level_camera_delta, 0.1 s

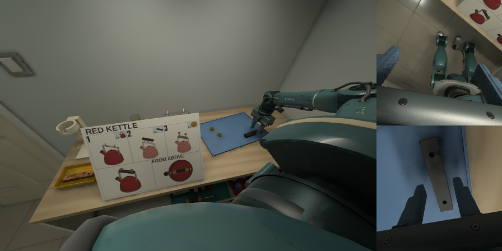R 393 515 521, -1 100 1, 35 1 -94, 40. L -363 66 66, 0 100 0, 82 0 57, 110. Base. Head -34 43. Camera 565, 0 68 73, 100 0 0

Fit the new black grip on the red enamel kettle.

R500518500500499500500 L500500500 B500500500
